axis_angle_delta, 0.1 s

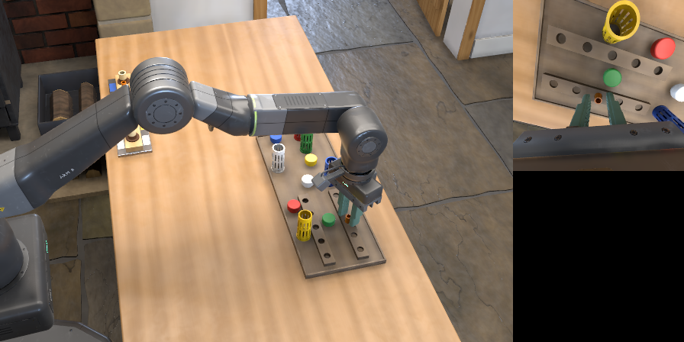R 794 -113 36, 0 0 -100, -33 94 0, 25. Base. Camera 359 -895 1040, 20 68 -71, 96 -28 0

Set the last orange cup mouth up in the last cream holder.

position: 0.0 0.0 0.0; rotation: 0.05 -1.00 -0.01 0.2
base: 0.0 0.0 0.0
